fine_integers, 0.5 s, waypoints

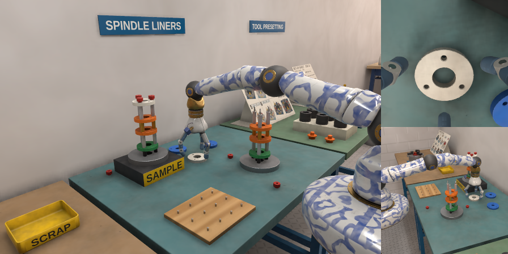R 706 18 853, 0 1 -100, 100 -9 0, 96, tips 0 -56 147, 48 28 147, -48 28 146. Base. Camera -78 755 1289, 71 -64 -29, -68 -73 -4
70568,1783,85344,-23129,-21161,-27,9561,0,-5583,14674,4833,2781,14704,-4846,2772,14642,0,0,0

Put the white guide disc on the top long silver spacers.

70556,1930,83540,-23035,-21268,-26,9615,0,-5605,14675,4864,2797,14704,-4876,2782,14641,2,-7,0
